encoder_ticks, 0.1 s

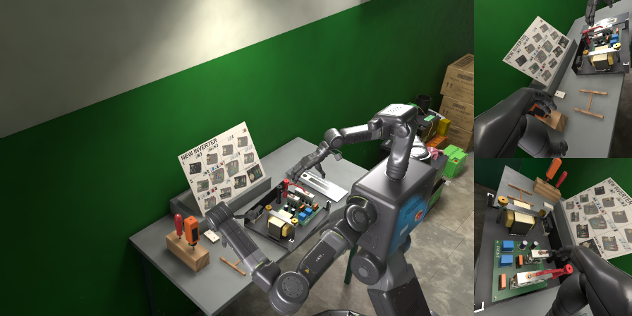R joints 78 56 -86 114 80 -51 2, 424 -141 148, -1 -2 -100, 54 84 -2, 96, tips 15 -21 118, 21 115 119, 4 115 120, -12 116 116, -28 113 96. L joints 129 101 -112 106 107 -75 -31, 345 459 271, 1 -1 -100, -78 62 -1, 57, tips 15 -11 124, 23 -82 125, 6 -83 125, -10 -40 66, -21 -39 60. Torso joints 366. Base. Camera -476 1190 1375, 59 -57 -57, -70 -71 -1
2932,2681,1066,3348,2955,1469,2066,96,15,-21,118,21,115,119,4,115,120,-12,116,116,-28,113,96,3515,3194,776,3256,3271,1191,1692,57,15,-11,124,23,-82,125,6,-83,125,-10,-40,66,-21,-39,60,366,0,0,2048

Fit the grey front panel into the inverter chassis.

2916,2705,1089,3237,3142,1446,1753,96,15,-21,118,21,115,119,4,115,120,-12,116,116,-28,114,96,3515,3194,776,3256,3271,1191,1692,57,15,-11,124,23,-82,125,7,-83,125,-10,-40,66,-21,-39,60,366,0,0,2048
